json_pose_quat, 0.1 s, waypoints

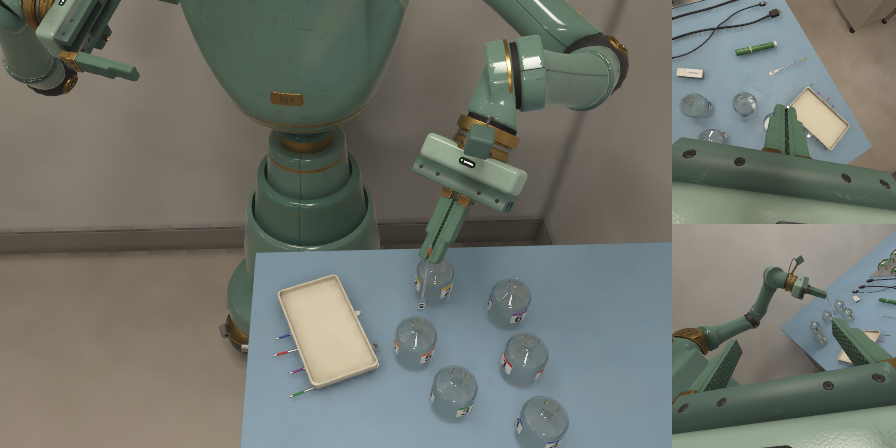R 390 -108 1205, 18 98 -7, 91 -20 -36, 110. L 573 263 1064, 57 -31 -76, -48 -88 -1, 2. Camera 1032 221 1594, -67 -10 -73, -14 99 -1
{"right": {"position": [0.390, -0.108, 1.205], "rotation": [0.524, -0.638, -0.358, -0.437], "gripper": 0.110}, "left": {"position": [0.573, 0.263, 1.064], "rotation": [0.082, 0.910, -0.234, 0.333], "gripper": 0.002}}

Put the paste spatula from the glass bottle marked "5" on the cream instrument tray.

{"right": {"position": [0.389, -0.108, 1.205]}, "left": {"position": [0.568, 0.249, 1.089], "rotation": [0.021, 0.896, -0.344, 0.281], "gripper": 0.000}}
